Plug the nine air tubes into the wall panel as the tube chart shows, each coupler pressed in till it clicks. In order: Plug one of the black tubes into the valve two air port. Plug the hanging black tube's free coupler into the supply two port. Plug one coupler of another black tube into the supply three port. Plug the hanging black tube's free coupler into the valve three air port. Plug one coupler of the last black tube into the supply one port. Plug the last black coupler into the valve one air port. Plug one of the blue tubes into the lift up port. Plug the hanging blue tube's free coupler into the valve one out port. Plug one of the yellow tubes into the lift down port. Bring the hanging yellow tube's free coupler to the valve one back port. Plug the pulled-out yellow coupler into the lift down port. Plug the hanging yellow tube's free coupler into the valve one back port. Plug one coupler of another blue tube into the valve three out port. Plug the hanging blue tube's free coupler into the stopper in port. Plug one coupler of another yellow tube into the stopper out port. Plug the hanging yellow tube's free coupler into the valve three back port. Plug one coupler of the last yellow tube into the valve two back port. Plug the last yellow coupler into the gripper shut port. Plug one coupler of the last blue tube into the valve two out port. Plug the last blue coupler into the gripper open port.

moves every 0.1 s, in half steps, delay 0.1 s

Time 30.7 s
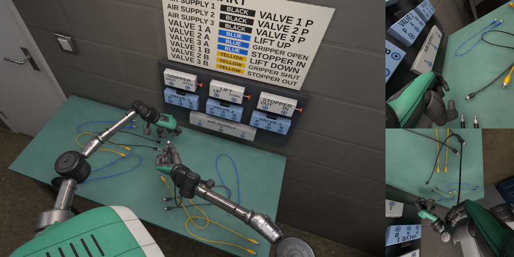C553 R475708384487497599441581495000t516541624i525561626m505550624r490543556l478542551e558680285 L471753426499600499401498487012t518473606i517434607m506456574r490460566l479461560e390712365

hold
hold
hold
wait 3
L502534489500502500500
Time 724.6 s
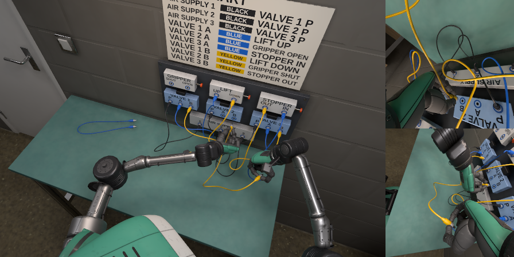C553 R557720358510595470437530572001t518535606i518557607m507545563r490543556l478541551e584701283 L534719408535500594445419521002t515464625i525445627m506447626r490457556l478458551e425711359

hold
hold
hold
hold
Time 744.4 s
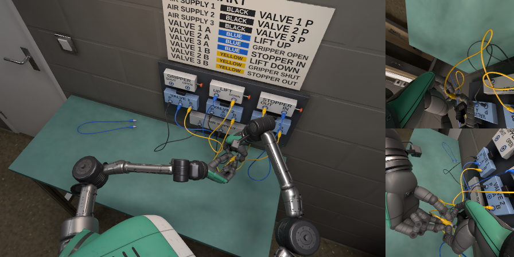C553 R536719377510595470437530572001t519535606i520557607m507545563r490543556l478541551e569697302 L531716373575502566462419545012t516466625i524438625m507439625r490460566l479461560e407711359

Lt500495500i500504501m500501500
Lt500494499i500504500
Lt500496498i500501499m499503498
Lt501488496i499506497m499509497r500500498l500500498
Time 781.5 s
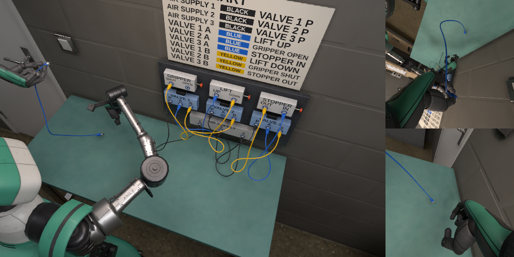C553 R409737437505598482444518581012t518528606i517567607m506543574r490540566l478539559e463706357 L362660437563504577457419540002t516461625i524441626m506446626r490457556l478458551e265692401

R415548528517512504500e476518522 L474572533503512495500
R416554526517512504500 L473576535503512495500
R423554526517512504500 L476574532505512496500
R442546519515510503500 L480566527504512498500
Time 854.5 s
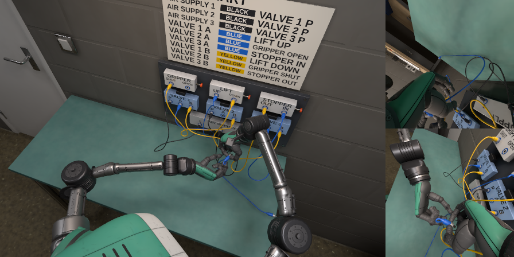C553 R531719378508595469437529572001t518536606i519557607m506545563r490543556l478541551e564698303 L524731382575508566451440563020t515470624i524436626m506436625r490459566l478461560e395719358

L507500507
Rt500508497i502490494
hold
hold
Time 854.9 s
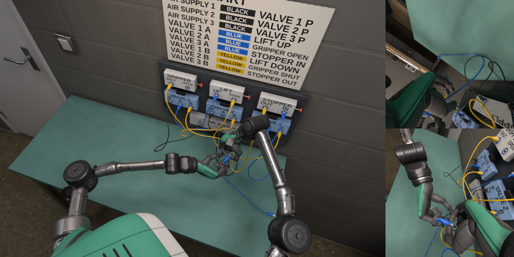C553 R531719378508595469437529572001t518536606i519557607m506545563r490543556l478541551e564698303 L526732383575508566451440563020t515470624i524436626m506436625r490459566l478461560e396718359

hold
hold
hold
L507510497
L513518494
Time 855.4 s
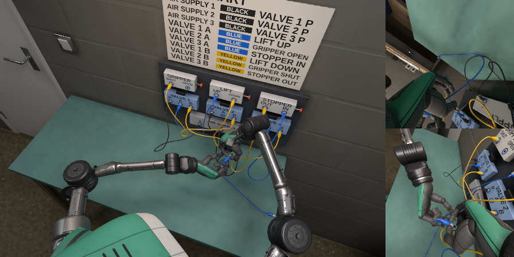C553 R531719378508595469437529572001t517535606i519557607m506545563r490543556l478541551e564698303 L526732383575508566451440563020t515470624i524436626m506436625r490459566l478461560e396718359

L519520503
L523514515
L521508519
L517504514
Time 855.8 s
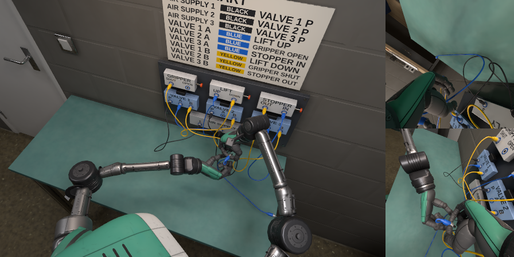C553 R531719378508595469437529572001t517535606i519557607m506545563r490543556l478541551e564698303 L530735385575508566451440563020t515470624i524436626m506436625r490459566l478461560e400720359

L509502508
L504500505
hold
hold
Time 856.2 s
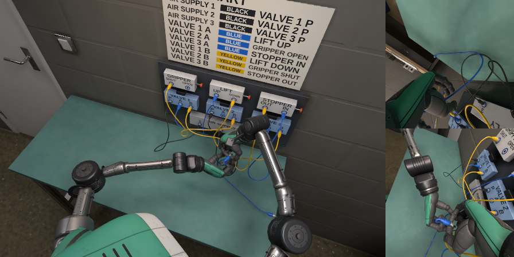C553 R531719378508595469437529572001t517535606i519557607m506545563r490543556l478541551e564698303 L532736386575508566451440563020t515470624i524436626m506436625r490459566l478461560e403720359

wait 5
Lt500495500i500506500m500505500
hold
Lt500495500i500507500m500505500
Lt500496500i499507500m500505500
Lt500496500i499507500m500505500
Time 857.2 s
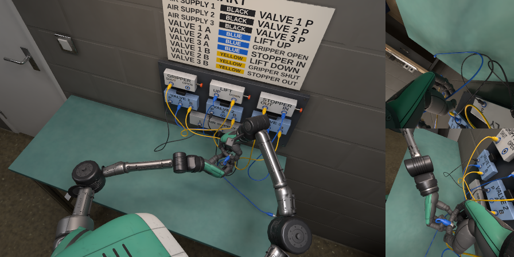C553 R531719378508595469437529572001t517535606i519557607m506545563r490543556l478541551e564698303 L532736386575508566451440563010t515466624i524441626m506440625r490459566l478461560e403720359

Lt500496500i500507499m500505500
Lt500496500i500507499m500505500
Lt500495500i500505499m500505500
Lt500495500m500505500
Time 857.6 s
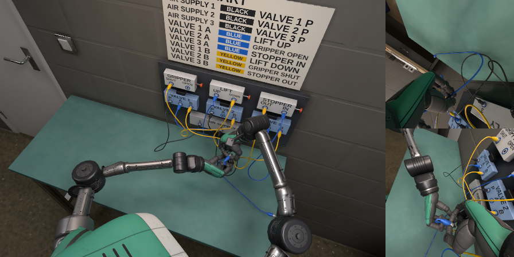C553 R531719378508595469437529572001t517535606i519557607m506545563r490543556l478541551e564698303 L532736386575508566451440563000t515461624i524450625m506447626r490459566l478461560e403720359

Lt500494500m500505500
Lt500494499
Lm500502499
Lt500492497i499505498m500504497r500500499l501500499
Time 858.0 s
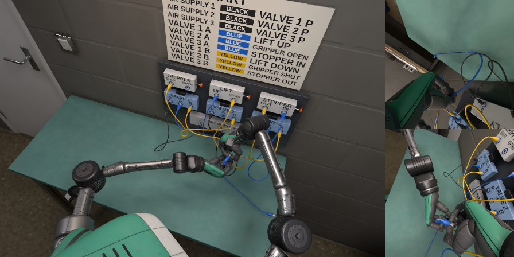C553 R531719378508595469437529572001t517535606i519557607m506545563r490543556l478541551e564698303 L532736386575508566451440563000t515459626i524451625m506450627r490459566l478461560e403720359

L495498492t501488495i498507497m499507496r500500497l501500497
L485496479t501486495i497507497
L476494468m499507496r500500497l501500497
L470492459r500500497l501499497
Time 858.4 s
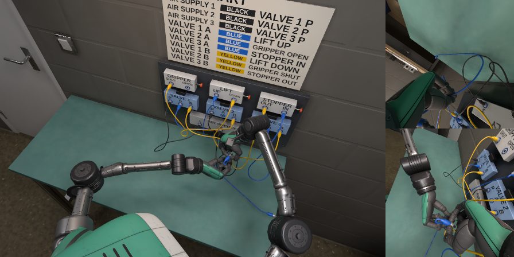C553 R531719378508595469437529572001t517535606i519557607m506545563r490543556l478541551e564698303 L530736384575508566451440563000t515457625i524453625m506451626r490460563l479461557e401721359

L466490457
L466488457r500500497l500500498
L468484458l500500498
L470480459t502487495r500499497l500500498
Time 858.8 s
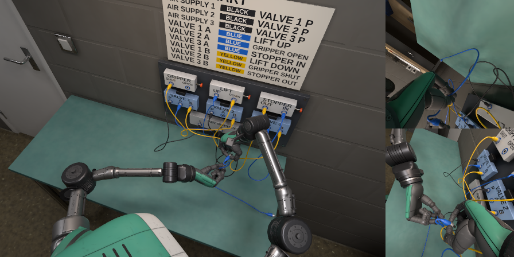C553 R531719378508595469437529572001t517535606i519557607m506545563r490543556l478541551e564698303 L523733375575508566451440563000t514457625i523452625m506451625r490460560l479460554e394721358

L474472464l500499498
L481460471
L491450480r499499498l500499499
L499446487l500499499
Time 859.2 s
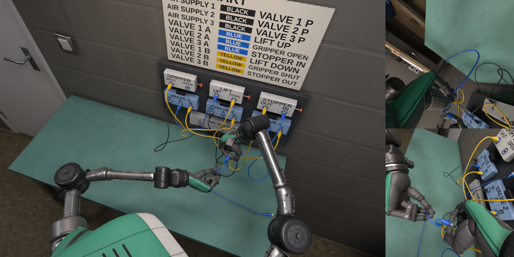C553 R531719378508595469437529572001t517535606i519557607m506545563r490543556l478541551e564698303 L518727368575508566451440563000t514457625i524452625m506451625r490459557l479459552e389719357

L503450492r499499499
L505462496r500499499
L504476498
L501486498
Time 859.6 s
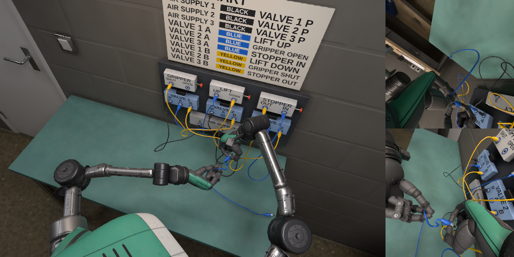C553 R531719378508595469437529572001t517535606i519557607m506545563r490543556l478541551e564698303 L518718366575508566451440563000t514457625i524452625m506451625r490458556l478459551e391715358

L500494500r500499500
hold
L500498500
hold
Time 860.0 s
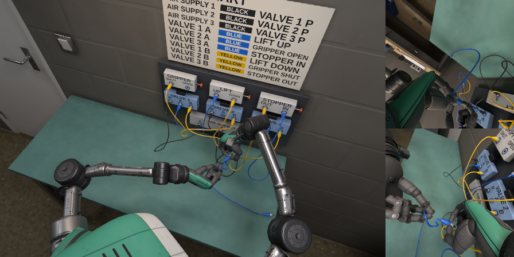C553 R531719378508595469437529572001t517535606i519557607m506545563r490543556l478541551e564698303 L518717366575508566451440563000t514457625i524452625m506451625r490457556l478459551e391714358

hold
hold
hold
hold
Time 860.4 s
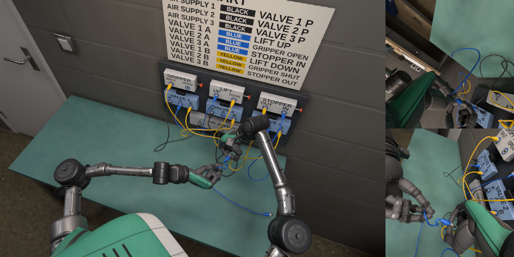C553 R531719378508595469437529572001t517535606i519557607m506545563r490543556l478541551e564698303 L518716366575508566451440563000t514457625i524452625m506451625r490457556l478459551e391714358

hold
hold
hold
hold
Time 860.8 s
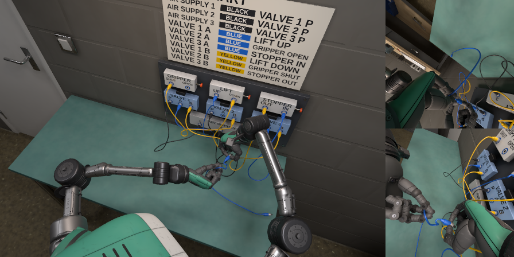C553 R531719378508595469437529572001t517535606i519557607m506545563r490543556l478541551e564698303 L518716366575508566451440563000t514457625i524452625m506451625r490457556l478459551e391714358

hold
hold
hold
hold
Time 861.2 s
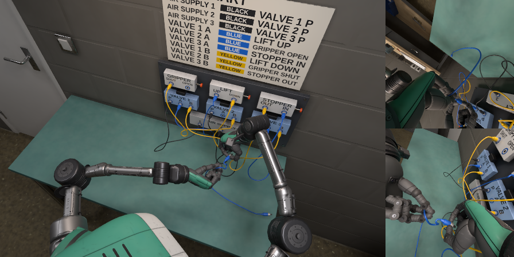C553 R531719378508595469437529572001t517535606i519557607m506545563r490543556l478541551e564698303 L518716366575508566451440563000t514457625i524452625m506451625r490457556l478459551e391714358

hold
hold
hold
hold
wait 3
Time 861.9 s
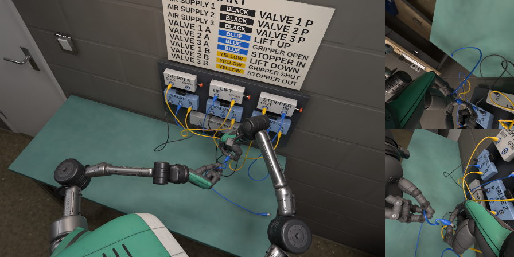C553 R531719378508595469437529572001t517535606i519557607m506545563r490543556l478541551e564698303 L518716366575508566451440563000t514457625i524452625m506451625r490457556l478459551e391714358

hold
hold
hold
hold
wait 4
